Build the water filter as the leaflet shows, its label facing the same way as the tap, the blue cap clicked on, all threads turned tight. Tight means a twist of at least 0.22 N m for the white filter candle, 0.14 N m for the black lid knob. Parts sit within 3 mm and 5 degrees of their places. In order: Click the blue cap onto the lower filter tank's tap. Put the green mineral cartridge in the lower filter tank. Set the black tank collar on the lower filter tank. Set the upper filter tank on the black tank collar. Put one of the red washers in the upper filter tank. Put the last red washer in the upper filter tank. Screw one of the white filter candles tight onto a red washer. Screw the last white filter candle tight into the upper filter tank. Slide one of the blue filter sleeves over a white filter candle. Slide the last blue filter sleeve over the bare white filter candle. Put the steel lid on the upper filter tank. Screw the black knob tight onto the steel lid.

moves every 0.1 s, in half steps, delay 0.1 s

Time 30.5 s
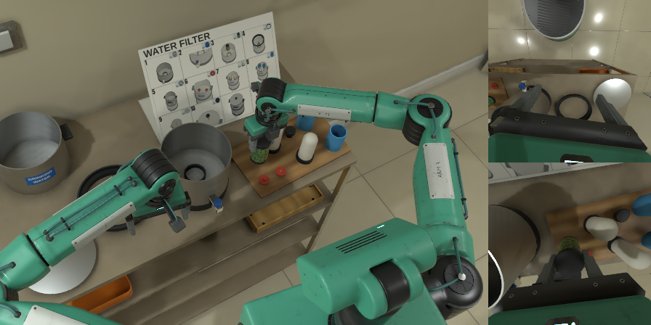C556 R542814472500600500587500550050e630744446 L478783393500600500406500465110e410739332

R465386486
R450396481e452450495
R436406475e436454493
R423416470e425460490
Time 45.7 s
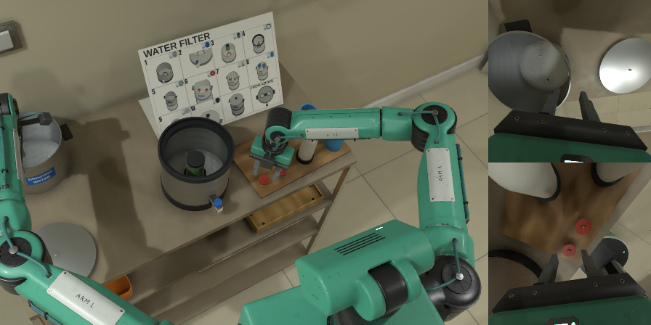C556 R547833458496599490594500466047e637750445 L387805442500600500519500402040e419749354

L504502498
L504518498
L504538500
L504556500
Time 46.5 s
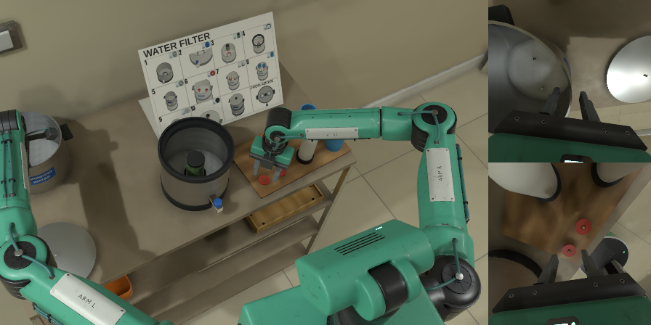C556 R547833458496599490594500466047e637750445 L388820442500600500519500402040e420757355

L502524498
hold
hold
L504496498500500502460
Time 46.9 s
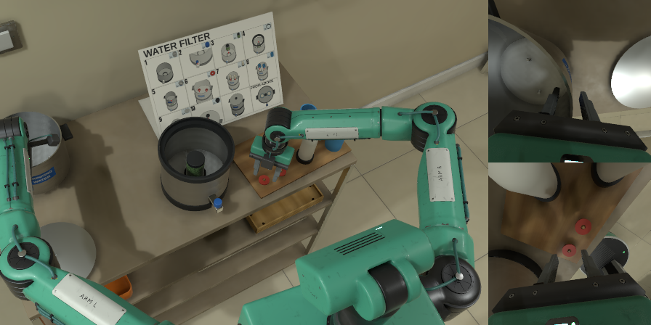C556 R547833458496599490594500466047e637750445 L388827443500600500519500402040e420760356

hold
L502498498
hold
hold
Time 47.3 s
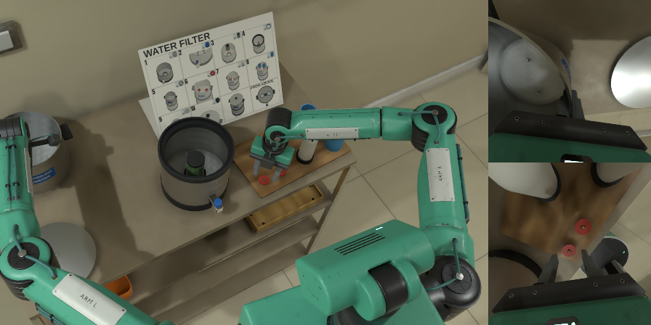C556 R547833458496599490594500466047e637750445 L388827443500600500519500402003e420760356

hold
hold
hold
hold
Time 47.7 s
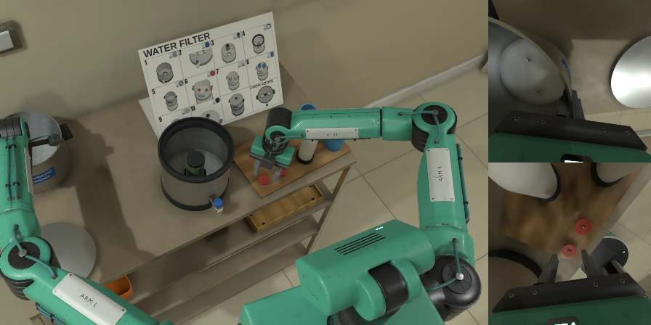C556 R547833458496599490594500466047e637750445 L388827443500600500519500402003e420760356

hold
L502498496
hold
hold
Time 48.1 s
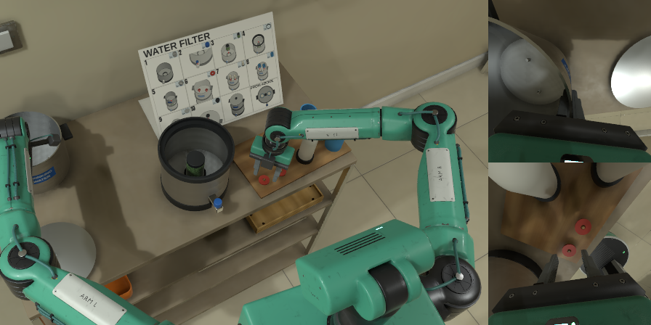C556 R547833458496599490594500466047e637750445 L388827443500600500519500402003e420760356

L504480496
L511458495e498478500
L531434493e488466485
L555418490e479466470
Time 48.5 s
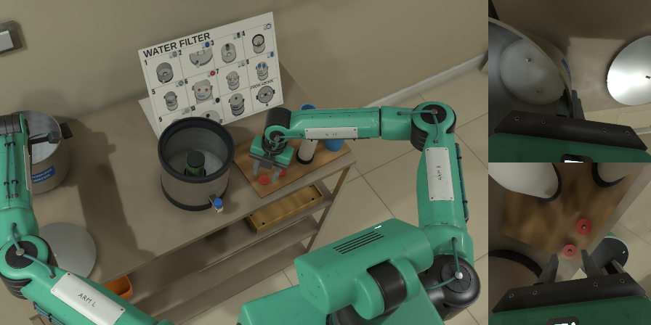C556 R546833458496599490594500466047e637750446 L388824442500600497519497402003e420758355

L574416484e478470464
L586418485e481468468
L592430483e487478472
L596430488e492478481
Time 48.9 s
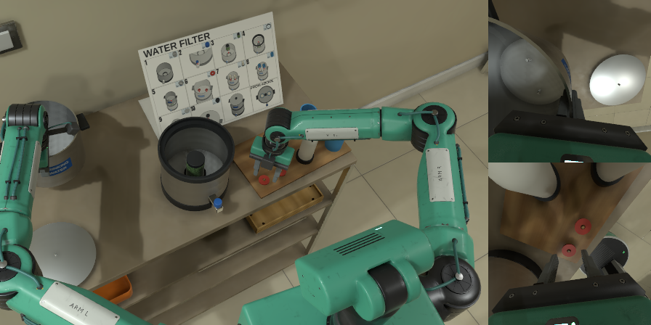C556 R547833458496599490594500466047e637750445 L404807439499600498519498402003e415751348

L598432486e495480487
L600432488e500478498
L600432490e504474502
L599432492
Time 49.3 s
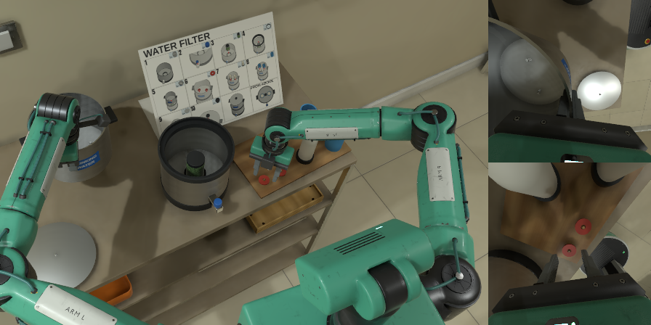C556 R547834458496599490594500466047e637750446 L424795436499600498519498402003e414746345

L599430494
L599430498
L600432500
L600436502e523472535
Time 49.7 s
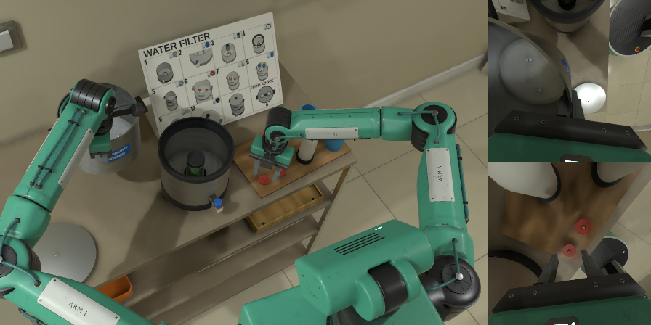C556 R547833458496599490594500466047e637750445 L444781435499600498519498402003e416740348

L602440505504502500500e526470537
L604446507e532472543
L608458505504502500500e535476546
L610470505e537480546
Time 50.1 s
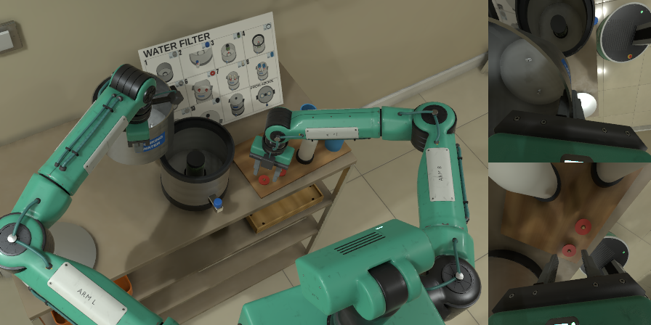C556 R547833458496599490594500466047e637750446 L466771437499600498518498402003e422734357

L612486502e539490548
L609502499e539500548
L597522498e534510542
L579538498e529516535
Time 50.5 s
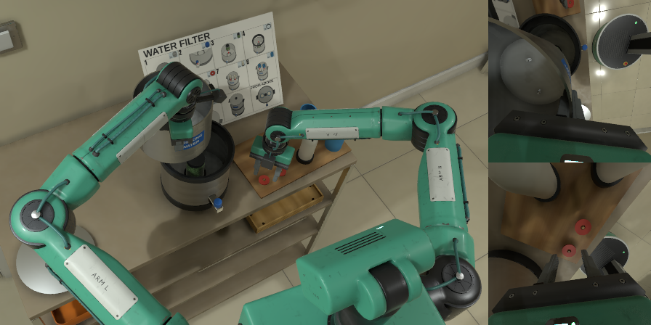C556 R547833458496599490594500466047e637750445 L489770437499600498518498402003e430731367

L549540497e518514522
L524534496
L506516499
hold
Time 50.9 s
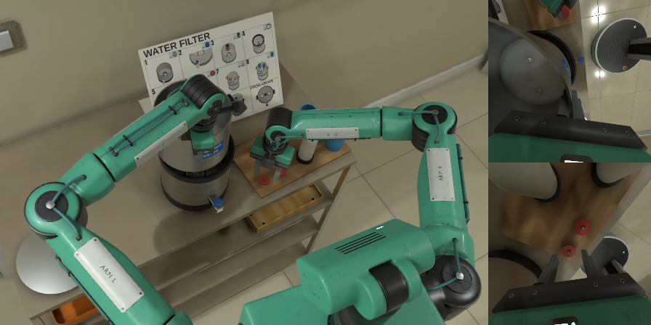C556 R547833458496599490594500466047e637750446 L498779437500600498518498402003e434734372

hold
L500494498506502501500
hold
L500494498506500501500
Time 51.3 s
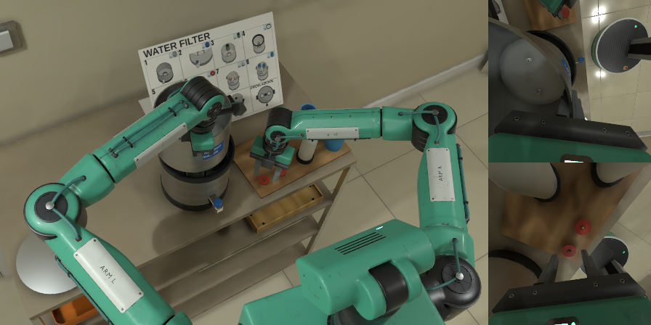C556 R547833458496599490594500466047e637750445 L498779438500600499517499401003e434735372

hold
hold
L513502491
L522510486506500503500
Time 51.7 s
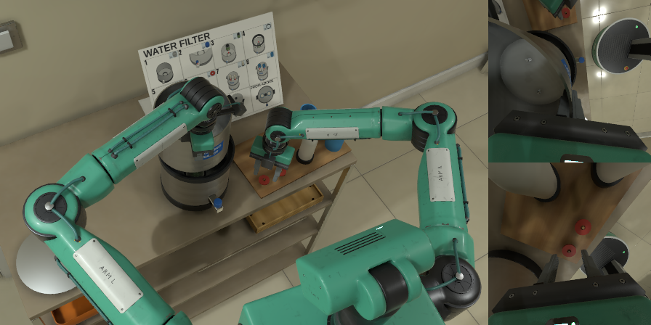C556 R547833458496599490594500466047e637750445 L498779437500600499517500402003e434735372

L517514488
L507514493
L502516496
L500514498
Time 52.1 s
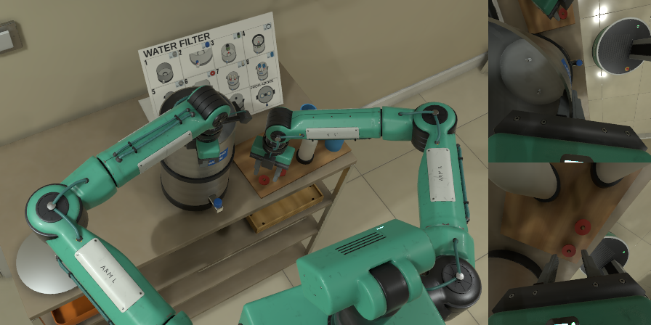C556 R547833458496599490594500466047e637750445 L501783435499600500517500402003e434736373

L500506500
hold
hold
hold
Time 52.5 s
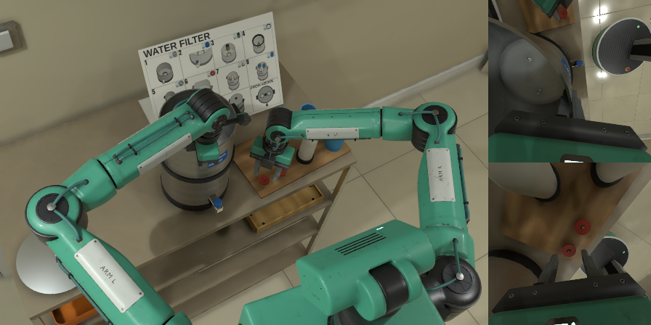C556 R547833458496599490594500466047e637750445 L501785436499600500517500402003e434738373

R500516498 L500502498500500500521
R500532496 L500498498
R500532496 L500478498
R500520498500500500460 L500448498
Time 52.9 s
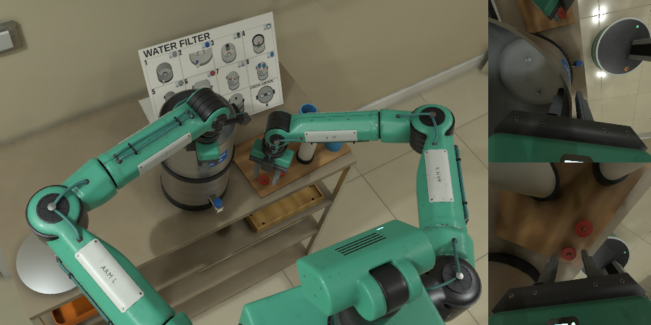C556 R547837458496599490594500466047e636752446 L501785436499600499517499402024e434738373

R500508498500498500460 L502422498
R500502496500498500460 L502412496e510456499
R500500498500500500500 L502428496501498494500
R500500498 L498452498503496488540
